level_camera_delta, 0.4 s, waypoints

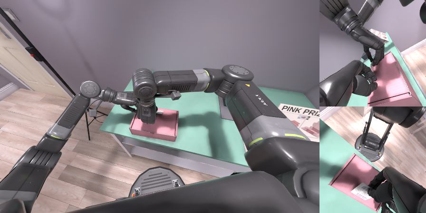R -23 429 294, 12 77 63, -15 64 -75, 0, tips 15 38 124, 21 50 125, 4 51 124, -13 47 122, -28 49 109. L -110 447 321, 33 94 8, -94 34 -2, 2, tips 15 -39 124, 21 -56 125, 4 -55 125, -12 -56 122, -27 -58 109. Base. Head -10 50. Camera 1388, 1 79 62, 100 -1 0

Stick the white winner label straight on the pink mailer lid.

R497529484500500500501t500505498i500496500m500498499r500500500l500500500 L568521521501518510501t500500500i500500500m500499500r500500500l499501500 B499500500
